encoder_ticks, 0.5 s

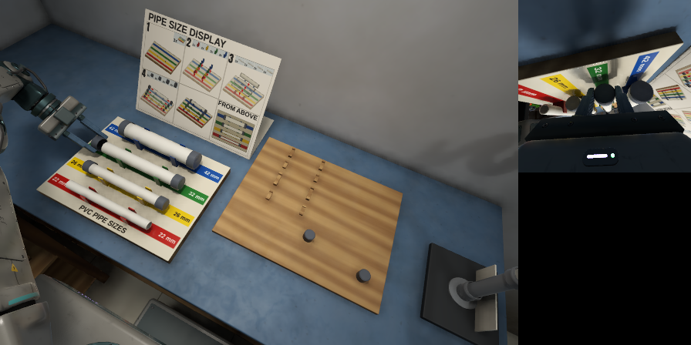R joints -56 72 -3 51 -28 93 -24, 481 405 859, 11 -71 -70, 99 0 16, 37. Torso joints 536. Base. Camera 209 -159 1493, 53 17 -83, 43 -90 9
1411,2864,2016,2624,1734,3109,1769,37,536,0,0,2048

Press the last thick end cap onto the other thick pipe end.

1416,2841,2016,2675,1731,3081,1771,0,536,0,0,2048
